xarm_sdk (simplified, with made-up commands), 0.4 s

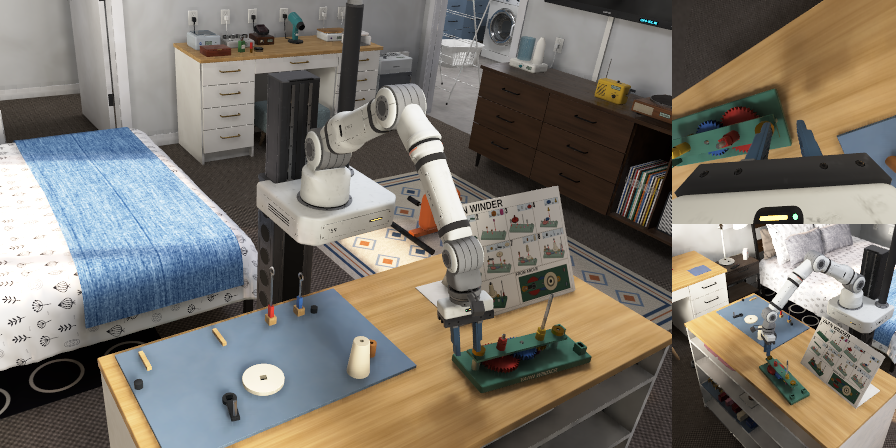R 730 -57 948, 20 9 -98, -36 -92 -16, 36. Base. Camera 1436 -959 1811, -71 52 -47, 56 83 8
arm.set_servo_cartesian([730.3, -57.0, 947.7, -170.7, -8.8, -22.8])
arm.set_gripper_position(275)
base.move(0.0, 0.0, 0.0)

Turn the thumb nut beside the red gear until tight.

arm.set_servo_cartesian([741.7, -39.5, 946.6, -171.0, -8.7, -22.7])
arm.set_gripper_position(274)
base.move(-0.1, 0.0, 0.0)
